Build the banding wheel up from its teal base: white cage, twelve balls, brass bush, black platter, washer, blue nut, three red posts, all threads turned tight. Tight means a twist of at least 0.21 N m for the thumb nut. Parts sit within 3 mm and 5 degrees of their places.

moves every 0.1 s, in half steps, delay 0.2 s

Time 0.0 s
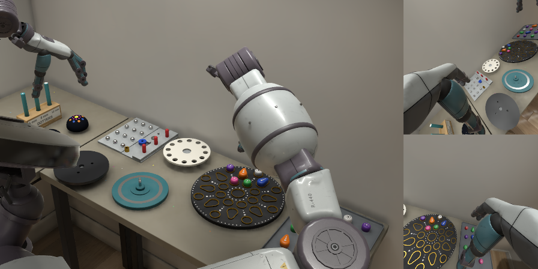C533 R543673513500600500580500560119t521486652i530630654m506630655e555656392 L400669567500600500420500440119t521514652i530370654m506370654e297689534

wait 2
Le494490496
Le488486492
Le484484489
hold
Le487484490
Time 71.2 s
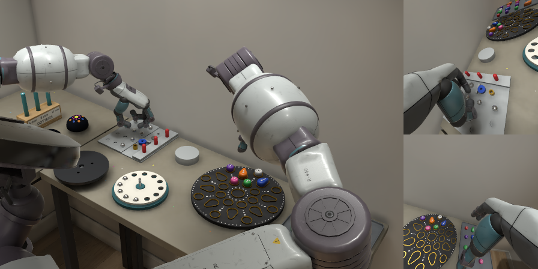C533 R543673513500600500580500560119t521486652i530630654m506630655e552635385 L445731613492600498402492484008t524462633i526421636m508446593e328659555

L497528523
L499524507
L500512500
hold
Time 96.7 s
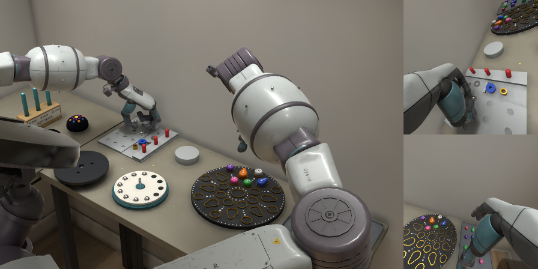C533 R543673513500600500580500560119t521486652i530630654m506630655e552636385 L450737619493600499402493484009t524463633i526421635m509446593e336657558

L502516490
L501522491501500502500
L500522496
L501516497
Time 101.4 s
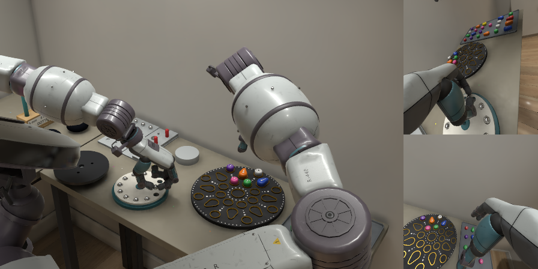C533 R543673513500600500580500560119t521486652i530630654m506630655e552636385 L470732531492600499402492484001t524457633i527427636m509445581e341648558

L501508502
L501516502
L501520502
L501518502
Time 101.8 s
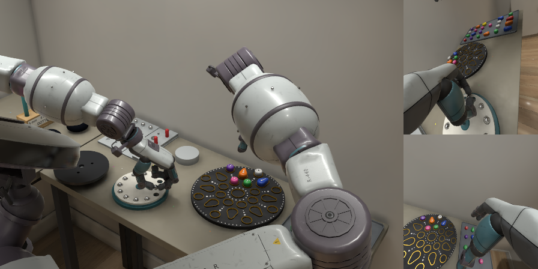C533 R543673513500600500580500560119t521486652i530630654m506630655e552636385 L470733531492600499402492484001t524457633i527427636m509445581e341649558

L500514500
L500508500t500498499
Lt500499500i500501500
Lt500501500i500499500
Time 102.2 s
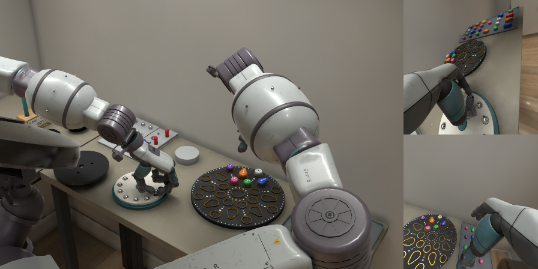C533 R543673513500600500580500560119t521486652i530630654m506630655e552636385 L470736531492600499402492484001t524457633i527427636m509445581e342649559

L500500500
Lt500501500i500499500
Lt500503500i499497500m500500502
Lt500504500i499495500m500501507
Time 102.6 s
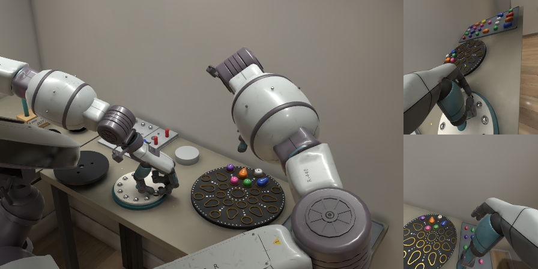C533 R543673513500600500580500560119t521486652i530630654m506630655e552636385 L470737531492600499402492484002t524458633i527427636m509445581e342649559

Lm500500508
Lm500500507
Lm500500505
L500498500
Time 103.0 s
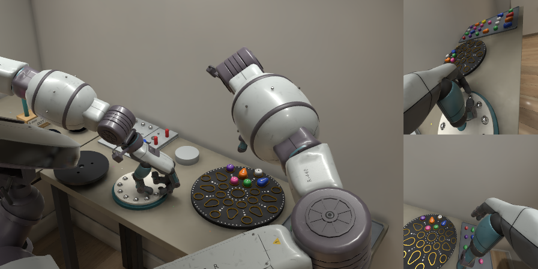C533 R543673513500600500580500560119t521486652i530630654m506630655e552636385 L470737531492600499402492484007t524461633i526422636m509446587e342649559

L500486500m500500502
L498472501
L492452512e477502492
L481442528t500501500i500498499m500500501e462512488
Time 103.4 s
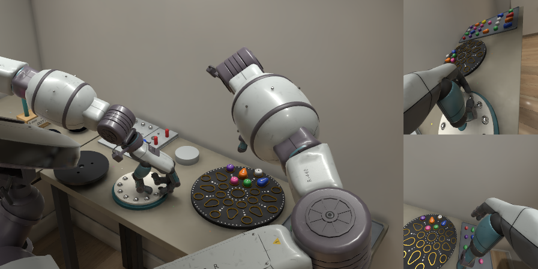C533 R543673513500600500580500560119t521486652i530630654m506630655e552636385 L470736531492600499402492485008t524462633i526422636m509446592e342649559

L464458557499498503500t500505500i499495499e439528485
L449484583t500508501i499492500
L441498595499500503500t500511500i499490500
L439500596t500511502i499489502
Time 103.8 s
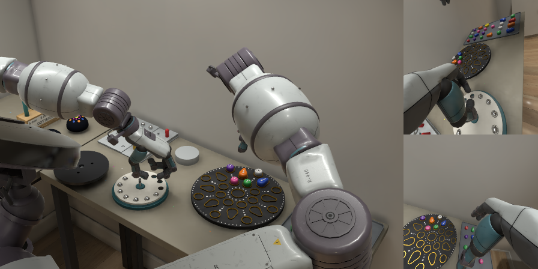C533 R543673513500600501580500560119t521486652i530630654m506630655e552636385 L466726538491600499402491484010t524463633i526420635m509446593e333652556

L440500593500500504500t497511508i498489507
L440500593i497492509
L441500595502500504500i498495507
L439500596502500504500t499502503
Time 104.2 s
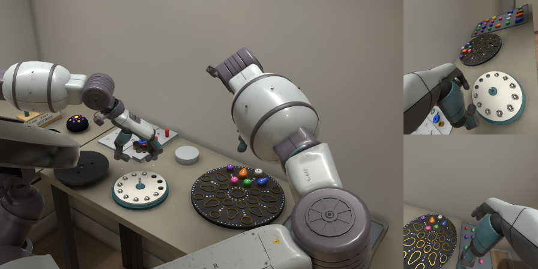C533 R543673513500600501580500560119t521486652i530630654m506630655e552636385 L453726558490599498402490484030t524476636i524407638m509446593e319664551

L441500595t500501502
L443498594500500504500
L445500589t501501501
L450504580
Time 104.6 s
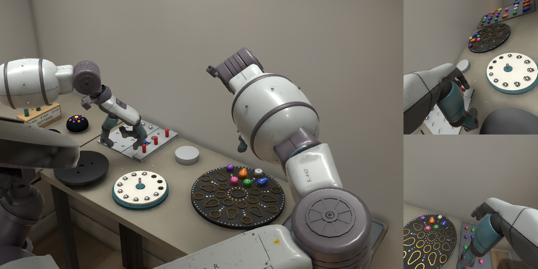C533 R543673513500600501580500560119t521486652i530630654m506630655e552636385 L439726579489599498402488484037t521481642i522402645m509446593e311672547

L461520560
L475532539
L488534518
L498526505
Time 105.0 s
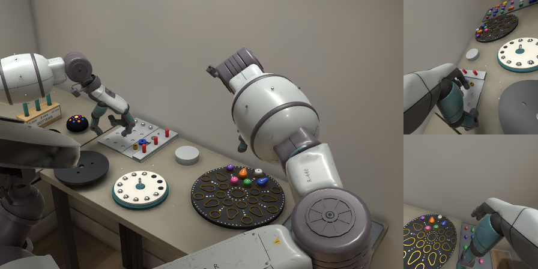C533 R543673513500600501580500560119t521486652i530630654m506630655e552636385 L428727596487599497402487485038t522482643i522402645m509446593e309675545

L502514499
hold
hold
hold
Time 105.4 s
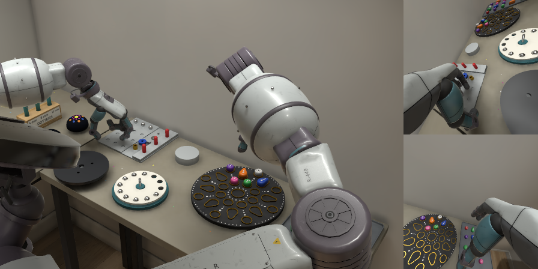C533 R543673513500600500580500560119t521486652i530630654m506630655e552636385 L427733598487599497402486485038t522482644i522402645m509446593e309675545

L501510497501500502500
L501518493
L501522493
L500522496
